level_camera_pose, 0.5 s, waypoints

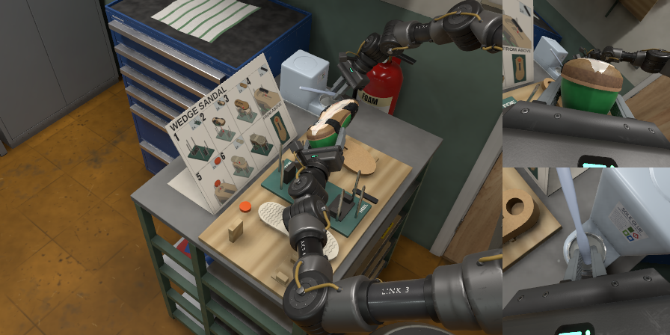R 281 1020 1255, -54 84 -6, -39 -19 90, 17. L 196 855 881, 32 2 95, 85 -46 -28, 74. Base. Camera 1096, 0 74 67, 100 0 0
R570755564446584494461481590017 L549714470532502595585454472074 B500500500

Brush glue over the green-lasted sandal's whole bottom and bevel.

R572732557446584495463481591000 L549713470532501595584454472065
